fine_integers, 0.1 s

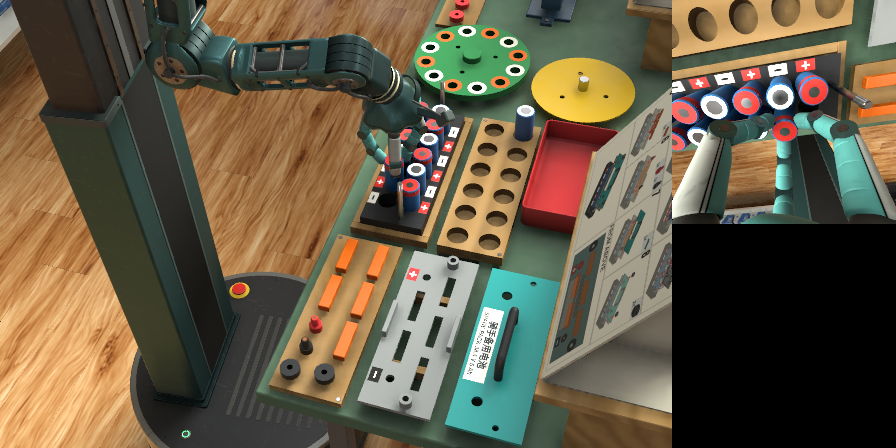R 339 35 86, 0 -1 -100, -71 -70 1, 26, tips 0 -21 152, 19 11 152, -18 10 152. Base. Camera 563 -1014 1114, -21 64 -74, 97 22 -8
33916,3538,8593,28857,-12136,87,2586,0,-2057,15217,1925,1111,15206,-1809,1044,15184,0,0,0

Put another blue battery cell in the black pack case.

33918,3539,7888,28863,-12141,103,1091,0,-489,14521,24,-189,14107,78,-48,14099,2,-2,2
